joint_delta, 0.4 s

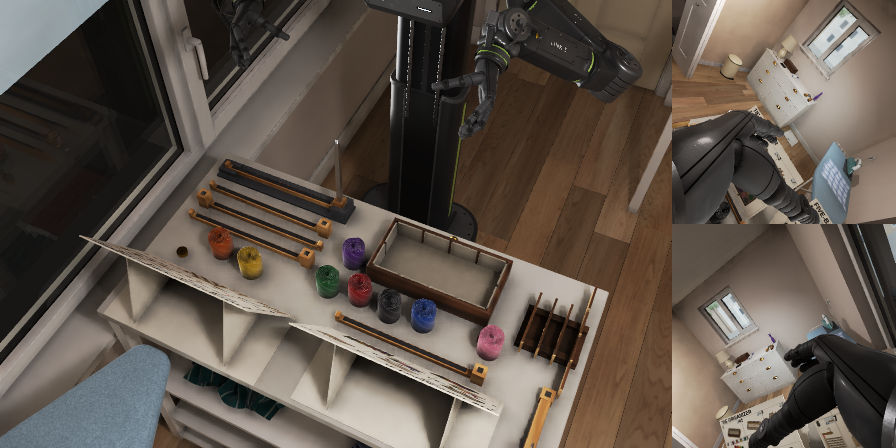R joints 29 44 -9 136 49 -59 96, 495 -131 572, 33 91 -25, 94 -32 7, 81, tips 13 -10 103, 18 89 104, 3 90 105, -11 90 102, -24 88 86. L joints 21 63 -2 144 34 -75 145, 492 256 563, 77 -61 -19, -55 -78 28, 81, tips 13 10 103, 18 -89 104, 3 -89 105, -11 -90 102, -24 -88 86. Torso joints 939. Base. Camera 1419 540 1463, -53 -31 -79, -46 89 -4

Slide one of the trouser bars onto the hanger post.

R677560199438530589409500 L500501501501501500500500 B500500500
